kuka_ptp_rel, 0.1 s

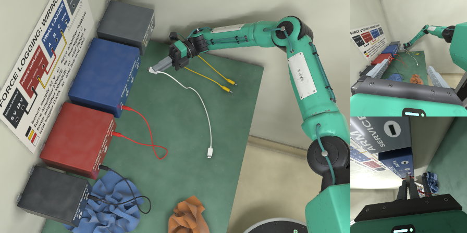R joints 53 91 -96 66 39 69 -42, 499 -724 1033, 87 50 0, 1 0 -100, 9. L joints 60 25 -20 103 -64 84 -49, 526 72 1347, -21 -95 -24, -90 28 -33, 110. Torso joints 705. Camera 523 45 2266, -5 -42 -90, -99 12 0

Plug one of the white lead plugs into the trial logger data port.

R: PTP_REL {A1 0.29, A2 -0.88, A3 0.50, A4 -1.47, A5 -0.64, A6 0.01, A7 1.02}
R: GRIP(0.0)
